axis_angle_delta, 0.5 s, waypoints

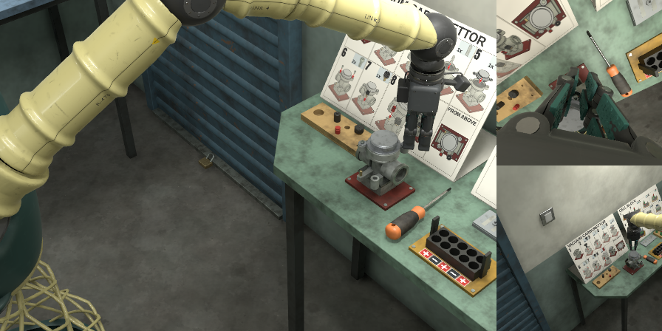R 918 -292 136, -1 0 -100, -59 -81 0, 14. Camera 175 -1190 1051, 29 70 -65, 90 -42 -5

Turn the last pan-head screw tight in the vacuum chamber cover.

position: 0.4 1.8 0.0; rotation: 0.01 0.00 1.00 51.2
